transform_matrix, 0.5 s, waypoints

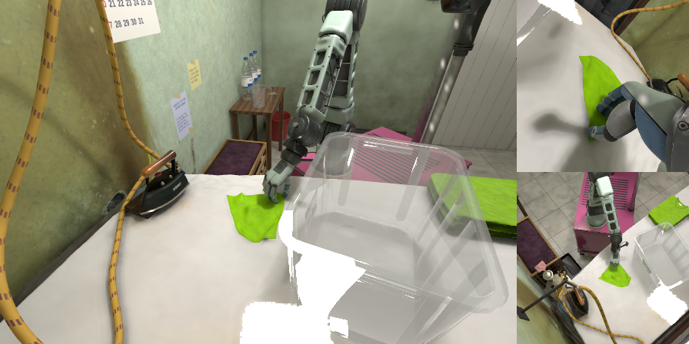R 712 142 813, 2 0 -100, 99 11 2, 27, tips 12 16 105, 18 55 105, 3 55 105, -10 53 102, -23 55 92. Camera 1065 638 1327, -41 -72 -57, -86 52 -3
matrix: -0.107 0.994 0.018 0.712 0.994 0.107 0.002 0.142 0.000 0.018 -1.000 0.813; gripper: 0.027; thumb: 0.012 0.016 0.105; index: 0.018 0.055 0.105; middle: 0.003 0.055 0.105; ring: -0.010 0.053 0.102; little: -0.023 0.055 0.092

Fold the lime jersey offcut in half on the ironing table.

matrix: -0.106 0.994 0.023 0.720 0.994 0.106 0.003 0.142 0.001 0.023 -1.000 0.813; gripper: 0.007; thumb: 0.013 0.018 0.105; index: 0.018 0.047 0.105; middle: 0.003 0.047 0.105; ring: -0.010 0.042 0.103; little: -0.024 0.046 0.092
